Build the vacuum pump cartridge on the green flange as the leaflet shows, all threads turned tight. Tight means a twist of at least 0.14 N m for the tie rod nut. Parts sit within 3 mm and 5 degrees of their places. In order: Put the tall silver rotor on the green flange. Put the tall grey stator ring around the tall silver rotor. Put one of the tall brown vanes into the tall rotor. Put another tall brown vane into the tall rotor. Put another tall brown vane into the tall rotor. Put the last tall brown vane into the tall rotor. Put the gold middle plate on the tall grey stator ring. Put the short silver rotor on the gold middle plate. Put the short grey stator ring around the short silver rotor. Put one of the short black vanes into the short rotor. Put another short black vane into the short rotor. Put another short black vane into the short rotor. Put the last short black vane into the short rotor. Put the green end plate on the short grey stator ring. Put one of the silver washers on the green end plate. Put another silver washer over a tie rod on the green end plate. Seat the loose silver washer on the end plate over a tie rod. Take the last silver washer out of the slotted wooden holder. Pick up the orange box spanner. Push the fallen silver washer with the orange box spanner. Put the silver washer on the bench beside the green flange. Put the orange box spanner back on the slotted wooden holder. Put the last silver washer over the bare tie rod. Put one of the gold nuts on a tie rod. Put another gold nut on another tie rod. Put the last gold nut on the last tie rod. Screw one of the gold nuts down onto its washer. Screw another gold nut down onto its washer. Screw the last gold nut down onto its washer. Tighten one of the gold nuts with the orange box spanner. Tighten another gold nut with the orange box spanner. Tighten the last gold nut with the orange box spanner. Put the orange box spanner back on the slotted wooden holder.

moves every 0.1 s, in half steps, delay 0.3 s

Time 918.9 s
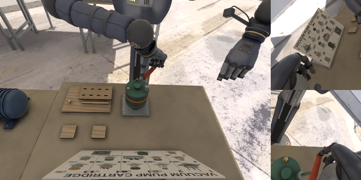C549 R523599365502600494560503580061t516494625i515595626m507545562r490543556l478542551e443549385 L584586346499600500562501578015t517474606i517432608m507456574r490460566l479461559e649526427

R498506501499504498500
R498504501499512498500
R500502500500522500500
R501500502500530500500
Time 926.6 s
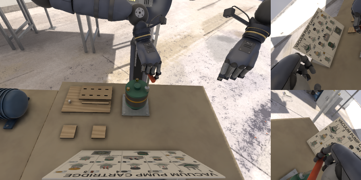C549 R524602365500600500546500411031t502515623i519577626m507544567r490541560l479541554e432541388 L584586346499600500562501578015t517474606i517432608m507456574r490460566l479461559e649526427

R499498498t513496501i497505499r500500502l500499502
Rm500500502r500500502
R497498499500504500500t511496501i497506499l501500501
R497498499500490500500t510491502i496511500m500500502l501500501
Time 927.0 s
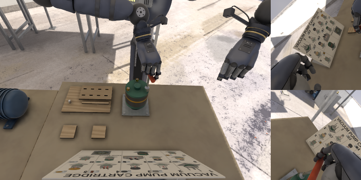C549 R524602365500600500545500411032t502513623i519578626m507544570r490541562l478540556e432540388 L584586347499600499562501578015t517474606i517432608m507456574r490460566l479461559e649526427

R497498499499476498500t512482502i498520500m500500502r500500502l500500502
R498500501499468498500t511478500i498520499m500500502
R498500501500468500500t508482498i498516497
R500500500500478500500t503491498i498509498r500499501
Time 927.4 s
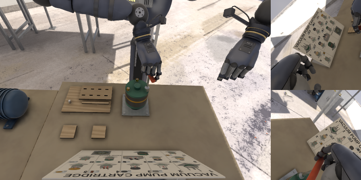C549 R524602364500600500557500418054t510500625i517594626m507544573r490541565l479539558e430540388 L584586347499600499562501578015t517474606i517432608m507456574r490460566l479461559e649526427

R501500502500488500500t501497499i499504499
hold
R500500500500502500500t500501500
R500500500500508500500e503496498
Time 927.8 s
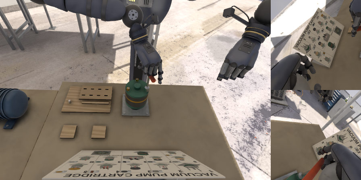C549 R524602364500600500568500427073t515487623i515606623m507544574r490540566l478539559e427539389 L584586346499600499562501578015t517474606i517432608m507456574r490460566l479461559e649526427

R500500500500510500500e505496497
R500500500500508500500
R501500502500508500500
R500500500500510500500
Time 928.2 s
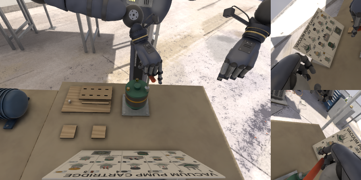C549 R524602364500600500565500424071t515488623i515606624m507544574r490540566l478539559e428538389 L584586347499600500562501578015t517474606i517432608m507456574r490460566l479461559e649526427

R500500500500510500500
R498500501500512500500
R501498502500516500500
R500500500500520500500
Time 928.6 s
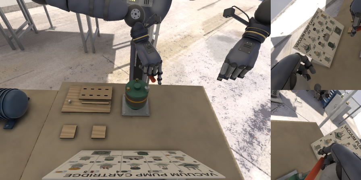C549 R524602364500600500560500420071t515488623i515606624m507544574r490540566l478539559e429539389 L584586347499600500562501578015t517474606i517432608m507456574r490460566l479461559e649526427

R500500500500522500500
R500500500500522500500
R500498500500518500500
R500498500500514500500
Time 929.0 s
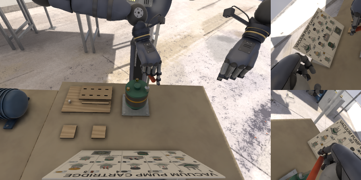C549 R524602364500600500546500411071t515488623i515606624m507544574r490540566l478539559e432540388 L584586347499600499562501578015t517474606i517432608m507456574r490460566l479461559e649526427

R500500500500510500500
hold
R500500500500502500500
hold
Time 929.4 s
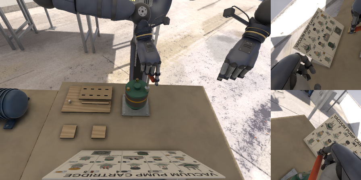C549 R524602364500600500537500407071t515488623i515606624m507544574r490540566l478539559e434541387 L584586347499600499562501578015t517474606i517432608m507456574r490460566l479461559e649526427

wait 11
R499500498t500510502i500495502
hold
Rt500509501
R498500501t500501500i500497501
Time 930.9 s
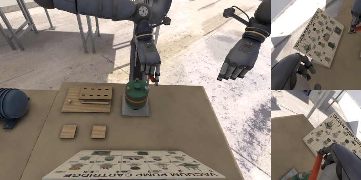C549 R524602364500600500537500407069t515490623i515605624m507544574r490540566l478539559e434541387 L584586347499600499562501578015t517474606i517432608m507456574r490460566l479461559e649526427

Rt500504501i500493502r500500499
Rt500509502i500489503m500500497r500500497l501500498
Rt500513502i500487503
Rm500500497r500500497l501501497
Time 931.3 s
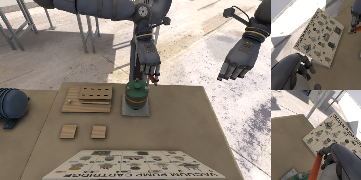C549 R524602364500600500537500407062t515495624i515601625m507544574r490540566l478539559e434541387 L584586347499600499562501578015t517474606i517432608m507456574r490460566l479461559e649526427

Ri500489502m500500497r500500497
Rm500500497r500500497l500500498
R498500501m500500497r500500497l500500498
R498498501e502488499
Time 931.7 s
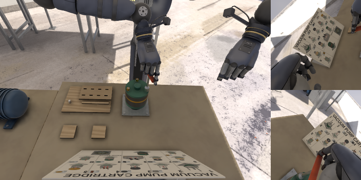C549 R524602364500600500537500407061t515496625i515600626m507544570r490540562l479540556e434541387 L584586347499600499562501578015t517474606i517432608m507456574r490460566l479461559e649526427

R498494501m500500497r500501497l500501498e502486499
R499492503e500496500
R499488503i500490502m500500497l500501498e500496500
R498488501m500501498r499501498l500501498
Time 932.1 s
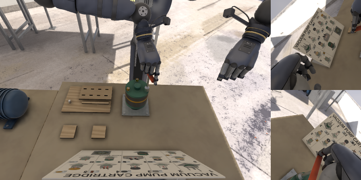C549 R524602364500600500537500407061t515496625i515600626m507544567r490540559l479540554e434540387 L584586346499600500562501578015t517474606i517432608m507456574r490460566l479461559e649526427

R498490501
hold
Ri499493501m500501499r500502499
hold
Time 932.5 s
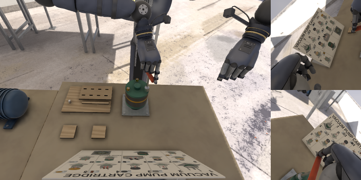C549 R524600364500600500537500407060t515496625i516597626m507545564r490541556l478542551e434539387 L584586346499600500562501578015t517474606i517432608m507456574r490460566l479461559e649526427

hold
R498502501
R498504501
R498508501
R497510499t502513501
R497510499501496502500
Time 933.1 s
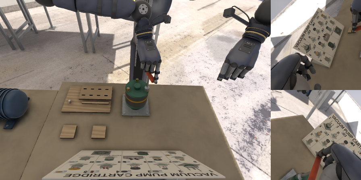C549 R524600364500600500537500407060t515496625i516597626m507546563r490543556l478542551e434540387 L584586347499600499562501578015t517474606i517432608m507456574r490460566l479461559e649526427

R498508501501492502500
R498508501501490502500
R499508503500488500500
R498506501
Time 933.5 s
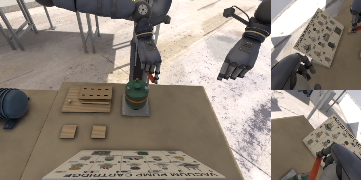C549 R524601364500600499540499408060t516496624i515597626m507546563r490543556l478542551e433540387 L584586347499600499562501578015t517474606i517432608m507456574r490460566l479461559e649526427

Rt500513502i499497501
R496500498
R498498497
R498496497t500510501i499494501
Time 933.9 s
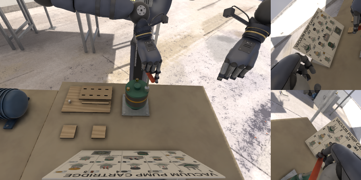C549 R525601365500600499545499411057t517498625i516594627m507546563r490543556l478542551e432540388 L584586347499600499562501578015t517474606i517432608m507456574r490460566l479461559e649526427

R498496497
R499496496
hold
R498496497
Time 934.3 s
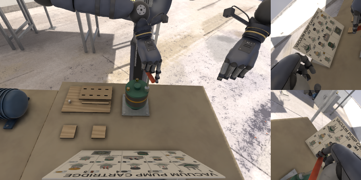C549 R524601365500600500545500411056t516500625i516596627m507546563r490543556l478542551e432540388 L584586347499600499562501578015t517474606i517432608m507456574r490460566l479461559e649526427

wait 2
R498498497500504500500t500507501i498495501
R498500497t500502500i499498500
R498502497500504500500t500499500i500501500
R496504498t500498500i500502499
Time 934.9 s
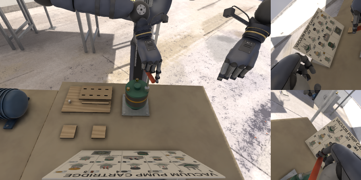C549 R524600365500600500544500410056t516500625i516596627m507546563r490543556l478542551e432540388 L584586347499600499562501578015t517474606i517432608m507456574r490460566l479461559e649526427

R497506499500504500500t501498501i500504499
R497508499500506500500t500497500
R498508501501514502500t500493498i499507498m500499505r500498504l501498502
R500504500500526500500t499492497i498508497m500498507l501497503e522498493
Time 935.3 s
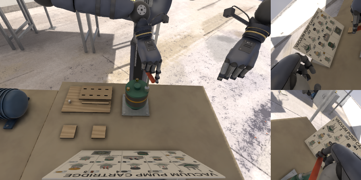C549 R524601364501600500543500410061t516495625i517597627m507546563r490543556l478542551e433540388 L584586347499600499562501578015t517474606i517432608m507456574r490460566l479461559e649526427

R500502500500540500500t499494498i497508497m500498507r500498507l500499504
R500500500500550500500t499498499i498506497m500500506l500499503
R502500499500554500500i499504498m500500505r500500504
R500500500500550500500i501500500r500500502l500500502
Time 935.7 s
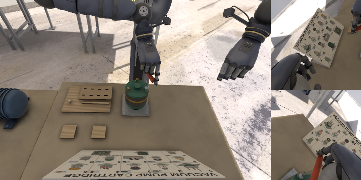C549 R524602364500600500525500403071t516488623i515604624m507543569r490541560l479539554e437541386 L584586346499600500562501578015t517474606i517432608m507456574r490460566l479461559e649526427

R501500502498530501500r500500502l501500502
R500500500498510501500r500500502
Rl501500502
Ri500502499l500500502
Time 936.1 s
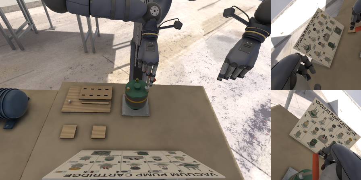C549 R524602364500600500491500400071t515488623i515604624m507543574r490540564l478539557e446544384 L584586346499600499562501578015t517474606i517432608m507456574r490460566l479461559e649526427

hold
hold
R501498502500506500500t500508502i499497501
R501498502500510500500t500511502i499489500e507514500
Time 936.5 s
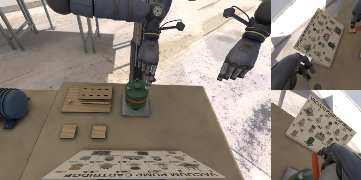C549 R524602364500600499490499400070t515488623i516602625m507543574r490540566l479539559e446544384 L584586347499600499562501578015t517474606i517432608m507456574r490460566l479461559e649526427

R500500500500508500500
Rt500506500i500497499
Rt500504500i500499500
Rt500504500
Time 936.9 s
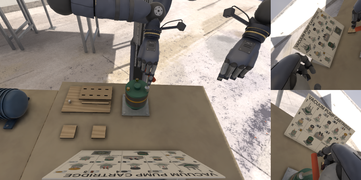C549 R524602364500600500486500401057t515496624i515593626m507543574r490540566l479539559e447546384 L584586347499600499562501578015t517474606i517432608m507456574r490460566l479461559e649526427

Rt500506501i501492501m500500499
Rt500502500i500499500m499500500
R500500500500498500500t500508500i500494500m500500499r500500499l500500499
R500500500502496499500t500499499i500503499m500500501r500500501l501500500
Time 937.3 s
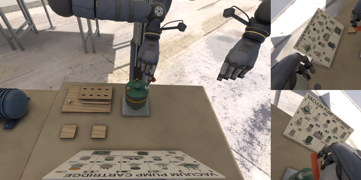C549 R524602364500600499485499401048t515503625i515589626m507543574r490540566l479539559e447546384 L584586347499600500562501578015t517474606i517432608m507456574r490460566l479461559e649526427

R500500500500494500500r500500501
R498500501500490500500t500496500l500500501
R498500501500486500500
R498500501500484500500e483510504
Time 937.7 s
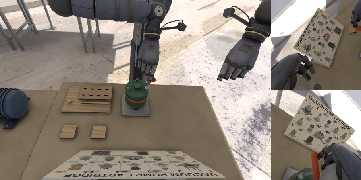C549 R524602364500600500489500401047t515504624i515589625m506543574r490540566l479539559e447546384 L584586347499600500562501578015t517474606i517432608m507456574r490460566l479461559e649526427

R498500501500480500500
R500500500500478500500
R500498500500480500500
R501498502500482500500r500500499
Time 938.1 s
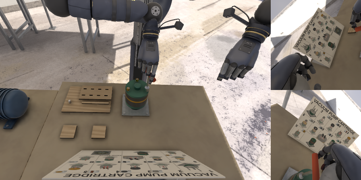C549 R524602364500600500503500400048t515503625i515590625m506543575r490540567l478539560e443547385 L584586347499600499562501578015t517474606i517432608m507456574r490460566l479461559e649526427

hold
hold
hold
Rt500492500i500509500
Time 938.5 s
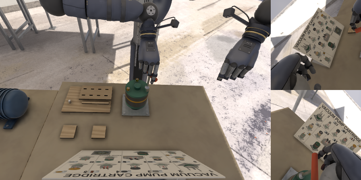C549 R524602364500600500513500401048t515503625i515590625m506543575r490540566l478539560e440546386 L584586347499600499562501578015t517474606i517432608m507456574r490460566l479461559e649526427

R500500500500502500500t500484498i501516498
Ri501516497
R500500500500502500500i500507499
R498500501500500500500
R498500501500496500500
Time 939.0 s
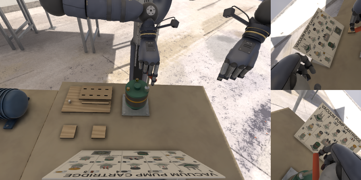C549 R524602364500600500512500401071t515489623i516607623m506543575r490540566l478539560e440546386 L584586347499600499562501578015t517474606i517432608m507456574r490460566l479461559e649526427

R500500500500494500500
R500500500500490500500i500499500
R498500501500484500500
R498500501500480500500
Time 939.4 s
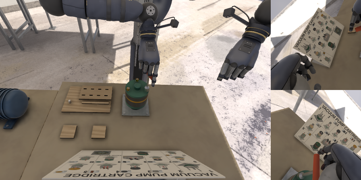C549 R524602364500600500515500401072t515488623i515606623m506543575r490540566l478539560e440546386 L584586347499600499562501578015t517474606i517432608m507456574r490460566l479461559e649526427

R499500498500474500500
R501498497500470500500
R501498497500472500500
R502498499502478499500
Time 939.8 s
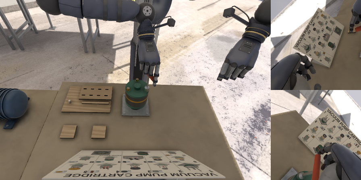C549 R524602364500600500532500405072t515487623i515605623m506543575r490540566l478539560e436546387 L584586347499600499562501578015t517474606i517432608m507456574r490460566l479461559e649526427

R500498500502486499500
R500498500500492500500
hold
hold
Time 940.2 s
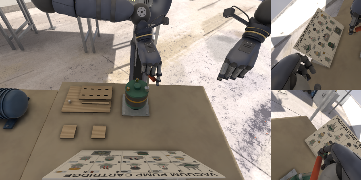C549 R524602364500600500545500411072t515487623i515605623m506543575r490540566l478539560e432545388 L584586347499600499562501578015t517474606i517432608m507456574r490460566l479461559e649526427

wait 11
R497502499t500511502i500488502
R496502498
R496500498t500510501i500490501
R497500499t500503501i500497501
Rt500507501i500493501m500500499r500500499l501500499e500496500
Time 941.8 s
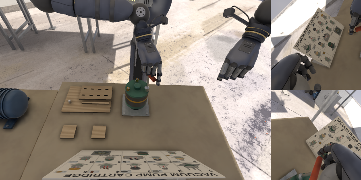C549 R524602364500600500546500411061t515494624i515597625m506543575r490540566l478539560e432545388 L584586347499600499562501578015t517474606i517432608m507456574r490460566l479461559e649526427

Rt500511502i500487502m500500497r500500497l501500497
Rt500513502i500486502
Rm500500497r500500497l501500497
Rm500500497r500500497l501500497
